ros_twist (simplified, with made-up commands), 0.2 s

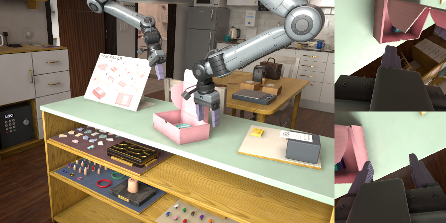R 130 -191 125, 21 -1 -98, -10 -100 -1, 72. L 209 176 225, -13 -52 -85, -20 -82 53, 0. Base. Camera -761 -889 509, 66 69 -30, 73 -68 4

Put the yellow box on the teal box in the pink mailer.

right_twist: {linear: {x: 0.216, y: -0.056, z: -0.005}, angular: {x: 0.00, y: -0.01, z: 0.32}}
right_gripper: {position: 0.072}
left_twist: {linear: {x: 0.000, y: 0.000, z: 0.000}, angular: {x: 0.00, y: 0.00, z: 0.00}}
left_gripper: {position: 0.000}
cmd_vel: {linear: {x: 0.000, y: 0.000}, angular: {z: 0.00}}
